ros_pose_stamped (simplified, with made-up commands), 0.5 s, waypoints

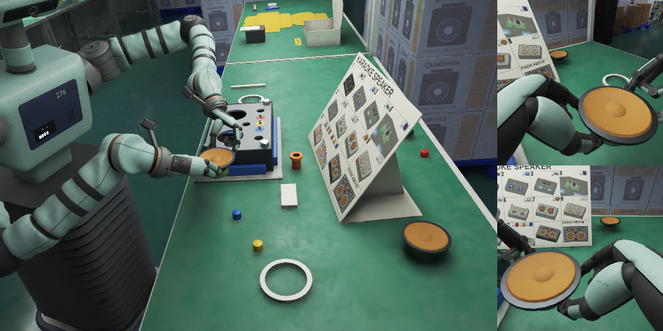R 591 -24 142, -2 71 -71, 100 3 1, 22, tips 12 15 104, 13 63 105, 5 37 62. L 589 59 143, 2 -71 -71, -100 -3 -1, 21, tips 13 -16 104, 13 -63 105, 5 -36 62. Base. Camera 993 -629 612, -37 75 -54, 92 39 -9
right_pose: {position: {x: 0.5915, y: -0.0240, z: 0.1421}, orientation: {x: -0.643, y: -0.664, z: -0.269, w: 0.273}}
right_gripper: {position: 0.0222}
right_thumb: {thumb_x: 0.0124, thumb_y: 0.0151, thumb_z: 0.1044}
right_index: {index_x: 0.0127, index_y: 0.0631, index_z: 0.1053}
right_middle: {middle_x: 0.0054, middle_y: 0.0367, middle_z: 0.0622}
left_pose: {position: {x: 0.5891, y: 0.0587, z: 0.1428}, orientation: {x: 0.661, y: -0.645, z: 0.277, w: 0.265}}
left_gripper: {position: 0.0213}
left_thumb: {thumb_x: 0.0131, thumb_y: -0.0157, thumb_z: 0.1040}
left_index: {index_x: 0.0130, index_y: -0.0627, index_z: 0.1052}
left_middle: {middle_x: 0.0051, middle_y: -0.0364, middle_z: 0.0623}
base: {forward: 0.0000, left: 0.0000, turn_left: 0.000}

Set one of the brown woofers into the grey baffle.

right_pose: {position: {x: 0.5631, y: 0.0781, z: 0.1451}, orientation: {x: -0.593, y: -0.708, z: -0.250, w: 0.292}}
right_gripper: {position: 0.0216}
right_thumb: {thumb_x: 0.0144, thumb_y: 0.0162, thumb_z: 0.1044}
right_index: {index_x: 0.0128, index_y: 0.0629, index_z: 0.1051}
right_middle: {middle_x: 0.0056, middle_y: 0.0367, middle_z: 0.0628}
left_pose: {position: {x: 0.5486, y: 0.1598, z: 0.1448}, orientation: {x: 0.706, y: -0.596, z: 0.293, w: 0.246}}
left_gripper: {position: 0.0209}
left_thumb: {thumb_x: 0.0141, thumb_y: -0.0157, thumb_z: 0.1042}
left_index: {index_x: 0.0121, index_y: -0.0627, index_z: 0.1052}
left_middle: {middle_x: 0.0050, middle_y: -0.0366, middle_z: 0.0631}
base: {forward: 0.0000, left: 0.0001, turn_left: 0.000}
